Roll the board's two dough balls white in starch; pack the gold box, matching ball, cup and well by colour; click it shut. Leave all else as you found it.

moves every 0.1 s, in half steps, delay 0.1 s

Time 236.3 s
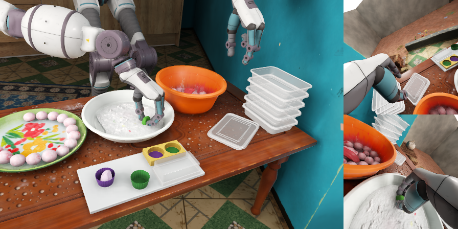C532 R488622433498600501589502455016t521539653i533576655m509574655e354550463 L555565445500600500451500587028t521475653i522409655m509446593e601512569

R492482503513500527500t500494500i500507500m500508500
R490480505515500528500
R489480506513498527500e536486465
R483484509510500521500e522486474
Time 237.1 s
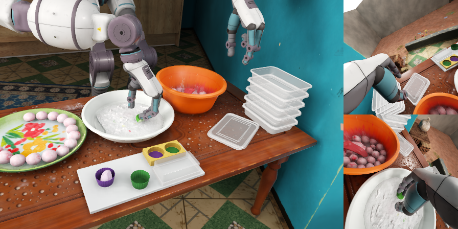C532 R480616437470594515584533458030t521533653i533583655m509583654e361545453 L555565445500600500451500587028t521475653i522409655m509446593e601512569

R469500515503500506500
R471500514506500511500
R474498513509500514500
R476498513510500518500
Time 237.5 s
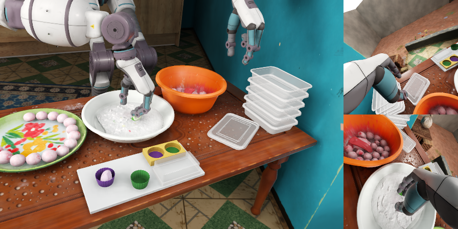C532 R473615440466593516583538459030t521533653i533583655m509583654e356544454 L555565445500600500451500587028t521475653i522409655m509446593e601512569

R478498512510500521500
R479498510510500521500
R480496509510500521500
R480498509510500521500
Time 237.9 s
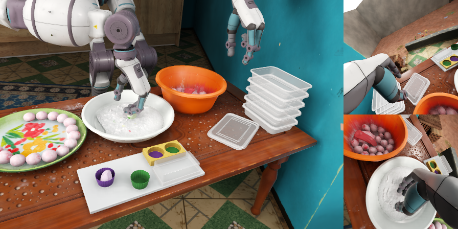C532 R468615443454586523577552462030t521533653i533583655m509583654e359543452 L555565445500600500451500587028t521475653i522409655m509446593e601512569

R480500509510500521500
R475502512508500518500
R472502515506502511500
R482494513503516506500
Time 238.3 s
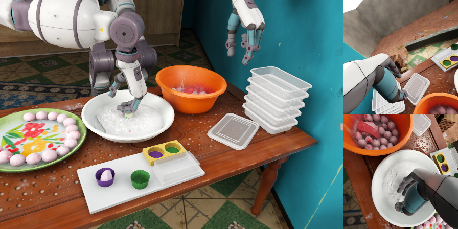C532 R463614446442576529568565466030t521533653i533583655m509583654e363543450 L555565445500600500451500587028t521475653i522409655m509446593e601512569

R497484511501530501500e490500505
R505484510500536500500
R505490510500536500500
R505494510500536500500
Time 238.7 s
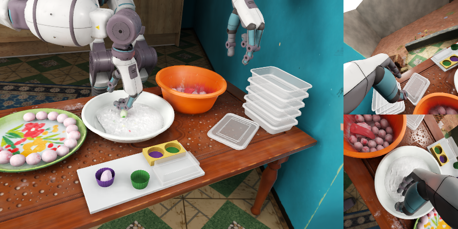C532 R461612449447575540560566455030t521533653i533583655m509583654e360544452 L555565445500600500451500587028t521475653i522409655m509446593e601512569

R505498510500536500500
R505500510500536500500
R505500510500536500500
R505500510500536500500
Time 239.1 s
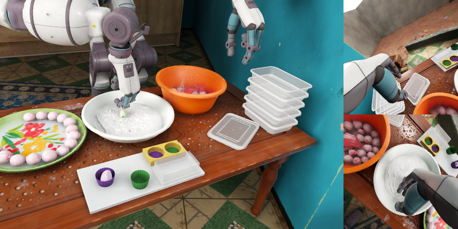C532 R462611452460575553545567441030t521533653i533583655m509583654e358546456 L555565445500600500451500587028t521475653i522409655m509446593e601512569

R503502511500536500500
R505500510500538500500
R505500510500538500500e491508516
R505500510500536500500
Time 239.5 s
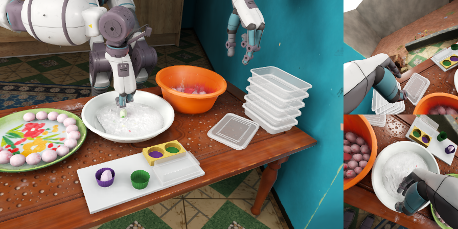C532 R464611454476575562527567431030t521533653i533583655m509583654e356549460 L555565445500600500451500587028t521475653i522409655m509446593e601512569

R505500510500536500500
R505500510500536500500
R505500510500536500500
R506500508500536500500
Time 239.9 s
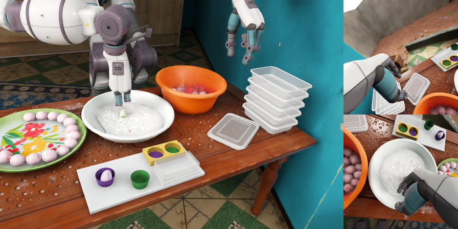C532 R466611456494574567507567426030t521533653i533583655m509583654e353551464 L555565445500600500451500587028t521475653i522409655m509446593e601512569

R505502510500536500500
R502500507500536500500
R500500503500536500500
R500500500500536500500
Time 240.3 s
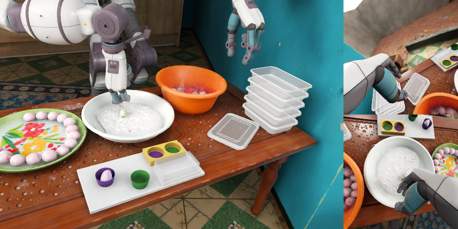C532 R468611458512574566487567427030t521533653i533583655m509583654e352555470 L555565445500600500451500587028t521475653i522409655m509446593e601512569

R500500500500534500500e493510519
R501502501500520500500
hold
R500500500
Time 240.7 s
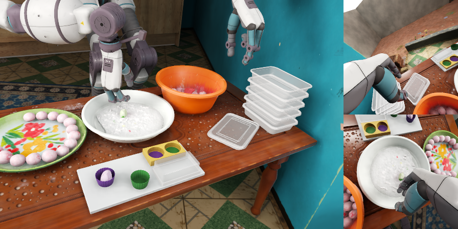C532 R468611458527574561471567432030t521533653i533583655m509583654e350557474 L555565445500600500451500587028t521475653i522409655m509446593e601512569

hold
R503500497
R521502481499502501500
R534504466
R530514471
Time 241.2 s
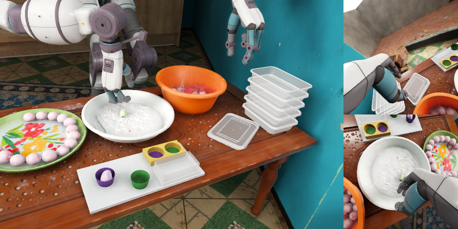C532 R470611456527575561470567432030t521533653i533583655m509583654e352557474 L555565445500600500451500587028t521475653i522409655m509446593e601512569

R512522481
R497514480497500503500
R488502472492500503500
R488498472486500506500
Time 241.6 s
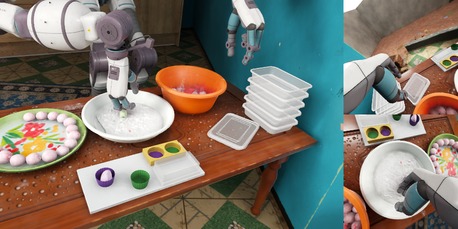C532 R473614451526575561469566431030t521533653i533583655m509583654e357559472 L555565445500600500451500587028t521475653i522409655m509446593e601512568

R491500478482500508500
R491500480478500509500
R491502480478500509500
R492502479478500509500
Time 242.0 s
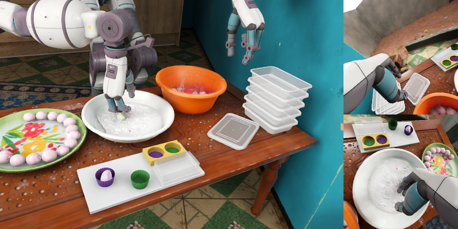C532 R471614445522584550466555424030t521533653i533583655m509583654e356557470 L555565445500600500451500587028t521475653i522409655m509446593e601512569

R491502478479500510500e503492489
R489502476480500509500e501490487
R488502472483500506500
R486502471489500506500
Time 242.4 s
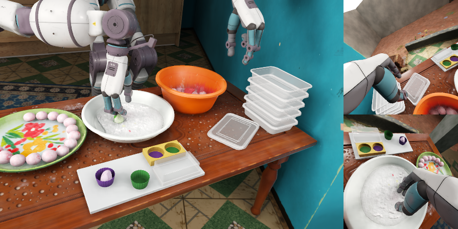C532 R468615439516592537463540416030t521533653i533583655m509583654e357556468 L555565445500600500451500587028t521475653i522409655m509446593e601512569

R486500468493500504500
R486502468
R485502469
R485498469
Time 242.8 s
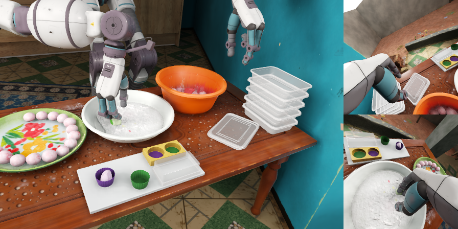C532 R465616433513594531462534414030t521533653i533583655m509583654e356554466 L555565445500600500451500587028t521475653i522409655m509446593e601512569

R486494471
R486488471
R488484472
R492488479e493486487
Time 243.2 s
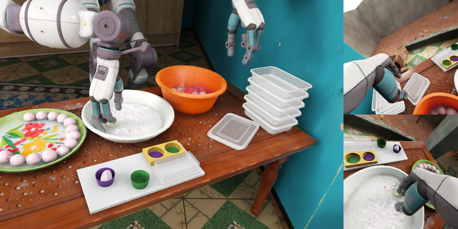C532 R462614426513594531462534414030t521533653i533583655m509583654e354552464 L555565445500600500451500587028t521475653i522409655m509446593e601512569

R495494490
R498496496
hold
hold
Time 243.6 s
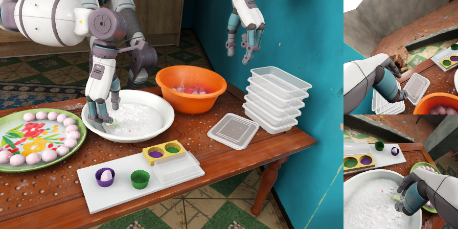C532 R461613423513594531462534414030t521533653i533583655m509583654e353550463 L555565445500600500451500587028t521475653i522409655m509446593e601512569

hold
R501500501487492505500t500497500i500503500m500503500
R504502504476484508500t500494500i500507500m500506500
R507502507471480508500t500491500i500509500m500509500
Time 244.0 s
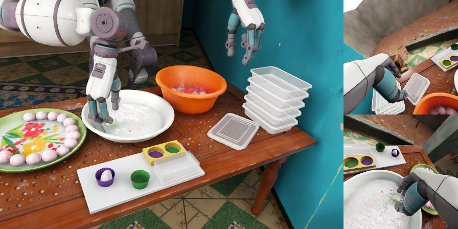C532 R461612423510596526465528411033t521531653i533585655m509585654e353550462 L555565445500600500451500587028t521475653i522409655m509446593e601512569

R509502505469478509500i500507500
R506504505469478509500t500495500
R506504505472474506500
R502502504482460502500e466472490
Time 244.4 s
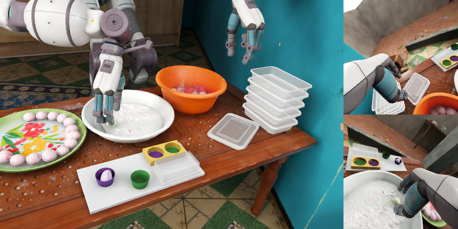C532 R462613423501600505479505402049t521523653i533593655m509593654e353549462 L555565445500600500451500587028t521475653i522409655m509446593e601512569

R501500501493446499500
R499500499500440500500
R500500500501436499500e446438479
R500500500501436499500
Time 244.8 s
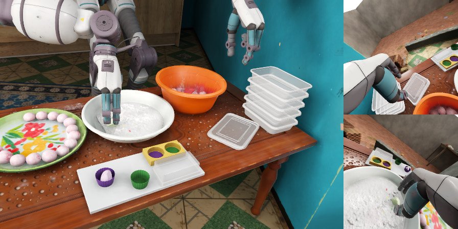C532 R463613423499600499519499402050t521523653i533593655m509593654e344542460 L555565445500600500451500587028t521475653i522409655m509446593e601512569

R497500500501436499500
R499498499503438497500e463436476
R499498499504438498500
R500498497503436500500
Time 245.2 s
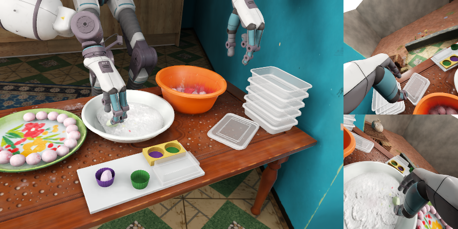C532 R463613423499600499562499421050t521523653i533593655m509593654e335529455 L555565445500600500451500587028t521475653i522409655m509446593e601512569

R500500500501436499500
R500500500503436497500
R500500500504440498500e507438457
R501506496503452500500
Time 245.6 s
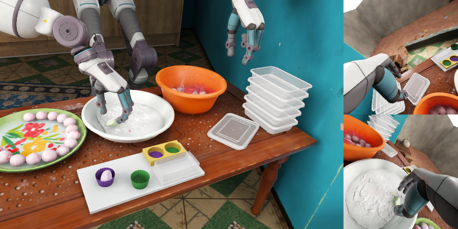C532 R463614424500600499591500458050t521523653i533593655m509593654e333518449 L555565445500600500451500587028t521475653i522409655m509446593e601512569

R501514496503466500500
R501524499504480498500
R501526499501488499500
R500526500
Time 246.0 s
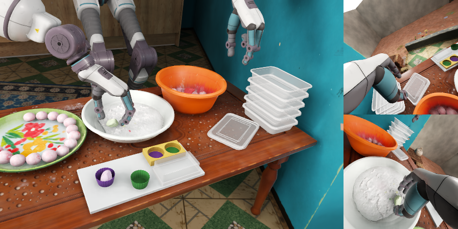C532 R463618423500600499598500480050t521523653i533593655m509593654e336511443 L555565445500600500451500587028t521475653i522409655m509446593e601512569

R500522500
R500514497
R501506499
hold
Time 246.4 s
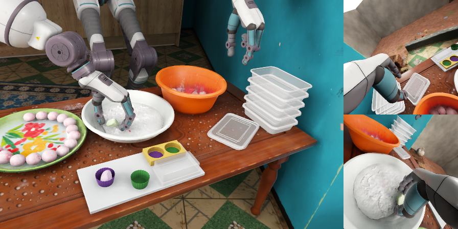C532 R463622423500600499598500481050t521523653i533593655m509593654e338512442 L555565445500600500451500587028t521475653i522409655m509446593e601512569

hold
hold
hold
hold
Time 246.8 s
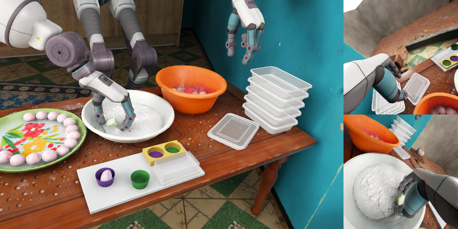C532 R463622423500600499598500481050t521523653i533593655m509593654e338513442 L555565445500600500451500587028t521475653i522409655m509446593e601512569

hold
R497498500500502492500t500504500i500498500m500498500
R497496500500506486500t500507500i500494500m500495500
Rt500510500i500491500m500491500
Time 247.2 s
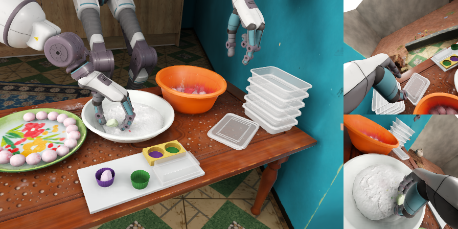C532 R463621423504600499598496480047t521525653i533592655m509592654e337513443 L555565445500600500451500587028t521475653i522409655m509446593e601512569

Rt500511500i500490500m500490500
R501498499499500499500t500501500i500499500m500499500
Rt500502500i500499500m500499500
Ri500497500m500498500
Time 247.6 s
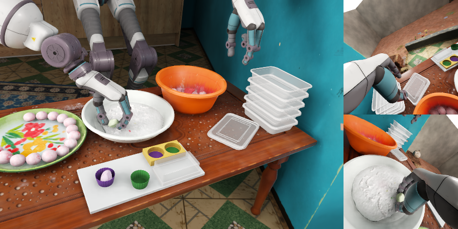C532 R463621423507600499597493479031t521533653i533584655m509584654e335513445 L555565445500600500451500587028t521475653i522409655m509446593e601512569

Rt500505500i500495500m500495500
Ri500495500m500495500
Ri500498499m500499499
Rt501503499i500498499m500499499
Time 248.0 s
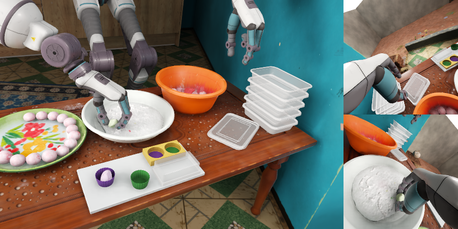C532 R463621423507600499597493479024t521536654i534580655m509580654e335513445 L555565445500600500451500587028t521475653i522409655m509446593e601512569

Rt501503499
Ri500498500
Rm500499501
hold
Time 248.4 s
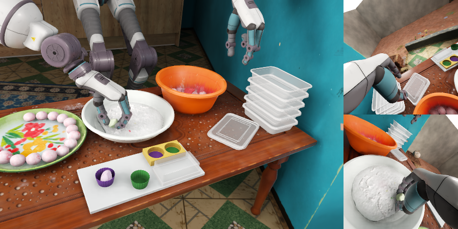C532 R463621423507600499597493479021t521538653i534579654m509579654e335513445 L555565445500600500451500587028t521475653i522409655m509446593e601512569

hold
hold
hold
hold
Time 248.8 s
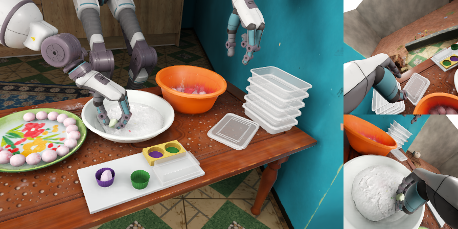C532 R463621423507600499597493479021t521538653i534579654m509579655e335513445 L555565445500600500451500587028t521475653i522409655m509446593e601512569

R500480500
R500456497500502500500
R505432486501508501500
R513426474501516501500
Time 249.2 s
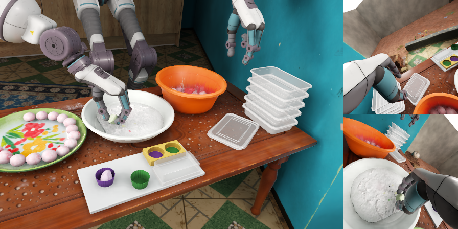C532 R463615423507600499597493477020t522538653i534579654m509579655e333511445 L555565445500600500451500587028t521475653i522409655m509446593e601512569

R528450444500518503500e519492482
R540482417502520504500
R548498402503520503500
R548504402501520501500
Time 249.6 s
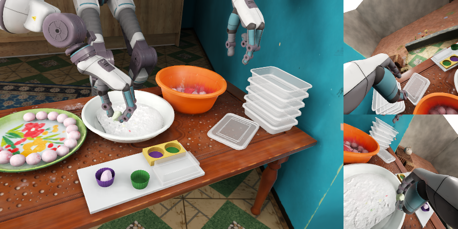C532 R469606409505600499593495464020t522538653i534579654m509579655e337510441 L555565445500600500451500587028t521475653i522409655m509446593e601512569

R547504404499518501500e563520471
R547502404499518501500e566516471
R547502404500520503500e569518474
R545502405500520503500e571518477
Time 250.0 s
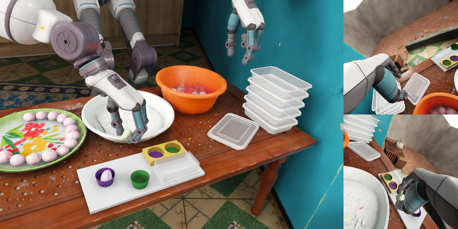C532 R479607388503600500587497451020t522538653i534579654m509579655e350514435 L555565445500600500451500587028t521475653i522409655m509446593e601512568

R543504414500520503500e569516480
R539502424499520501500e563514485
R529502440497518503500
R521500454497516503500
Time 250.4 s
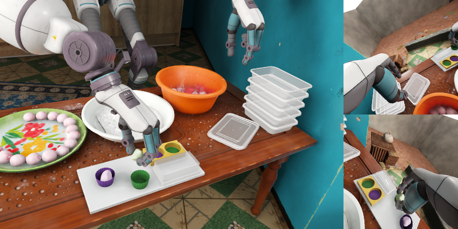C532 R488607371501600501579500439020t522538653i534579654m509579655e365517431 L555565445500600500451500587028t521475653i522409655m509446593e601512568

R512502473499512501500
R505502489
hold
hold
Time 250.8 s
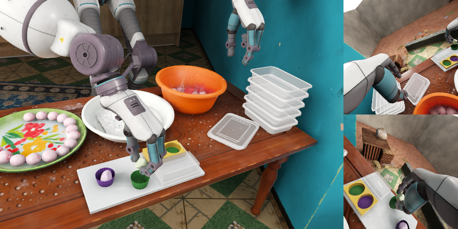C532 R490607366500600501575500434020t522538653i534579654m509579655e371518430 L555565445500600500451500587028t521475653i522409655m509446593e601512569

hold
R500516497
R500530494
R500534497
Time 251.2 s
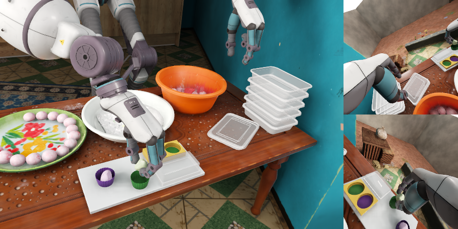C532 R490610365500600500575500434020t522538653i534579654m509579655e372519430 L555565445500600500451500587028t521475653i522409655m509446593e601512569

R500526497
R499516499
hold
hold
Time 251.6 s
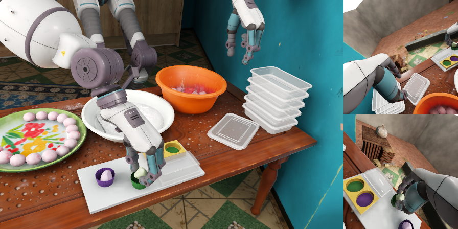C532 R490614365500600500575500434020t522538653i534578654m509579655e374522431 L555565445500600500451500587028t521475653i522409655m509446593e601512569

hold
Rt500499500i500501500m500502500
Rt500493500i500507500m500508500
Rt500485500i500514500m500514500
Rt500484500i500515500m500514500
hold
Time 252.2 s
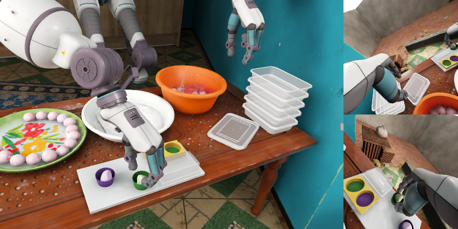C532 R490614365500600500575500434040t522528653i534588654m509589655e374522431 L555565445500600500451500587028t521475653i522409655m509446593e601512569

hold
hold
hold
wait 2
R506514497t500499500i500501500m500501500
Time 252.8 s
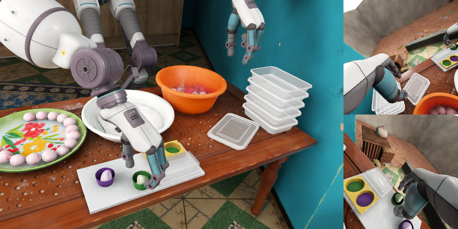C532 R490614365500600500575500434054t521521653i534595654m509595655e374522431 L555565445500600500451500587028t521475653i522409655m509446593e601512569

R510526495
R508524497
R503510497
hold
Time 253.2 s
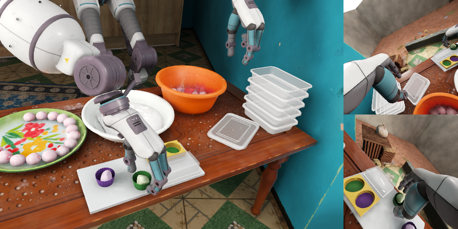C532 R492618364500600500575500434056t521520653i534596654m509596655e376524431 L555565445500600500451500587028t521475653i522409655m509446593e601512569

hold
hold
hold
Rt500503500i500497500m500496500
Rt500507500i500493500m500493500
